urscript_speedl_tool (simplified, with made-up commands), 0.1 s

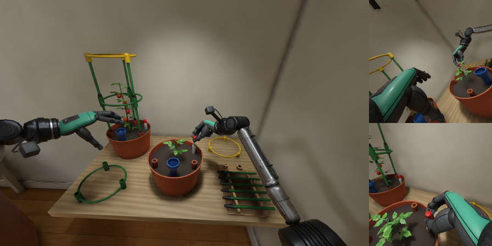R 55 360 505, -60 80 4, 0 -5 100, 11, tips 15 33 124, 23 59 125, 6 59 125, -10 43 56, -22 42 50. L -264 268 395, 42 79 44, -55 61 -57, 96, tips 15 9 124, 21 -102 125, 4 -103 125, -12 -103 122, -27 -98 105. Base. Head -4 19. Camera 575, 1 49 87, 100 -1 0

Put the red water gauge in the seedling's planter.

right: speedl(in_tool([-0.032, -0.007, 0.043, 0.00, 0.00, 0.00]), a=5)
right: rq_move(255)
right: set_thumb([0.000, 0.000, 0.000])
right: set_index([0.000, 0.000, 0.000])
right: set_middle([0.000, 0.000, 0.000])
right: set_ring([0.000, 0.000, 0.000])
right: set_little([0.000, 0.000, 0.000])
left: speedl(in_tool([0.000, 0.000, 0.000, 0.00, 0.00, 0.00]), a=5)
left: rq_move(0)
left: set_thumb([0.000, 0.000, 0.000])
left: set_index([0.000, 0.000, 0.000])
left: set_middle([0.000, 0.000, 0.000])
left: set_ring([0.000, 0.000, 0.000])
left: set_little([0.000, 0.000, 0.000])
set_base([0.000, 0.000, 0.00])
set_head([0.00, 0.00])
